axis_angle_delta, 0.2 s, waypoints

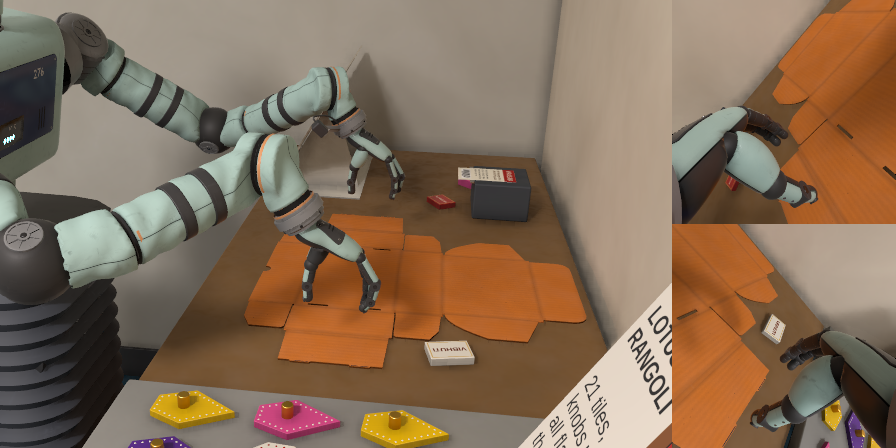R 627 -187 94, -5 0 -100, 100 0 -5, 62, tips 13 2 105, 18 77 106, 4 77 105. L 637 239 92, -5 0 -100, -100 0 5, 62, tips 13 -2 105, 18 -76 106, 4 -77 105. Base. Camera 735 -1051 556, -12 92 -38, 99 13 2

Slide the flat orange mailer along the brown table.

right position: 4.4 2.7 -0.2; rotation: -0.15 0.99 0.05 0.1; gripper: 5.6; thumb: 0.0 0.3 0.0; index: 0.0 -0.2 0.0; middle: 0.0 -0.5 0.0
left position: 3.8 3.2 -0.1; rotation: 0.34 -0.92 -0.22 0.1; gripper: 5.6; thumb: 0.0 -0.3 0.0; index: 0.0 0.4 0.0; middle: 0.0 0.5 0.0
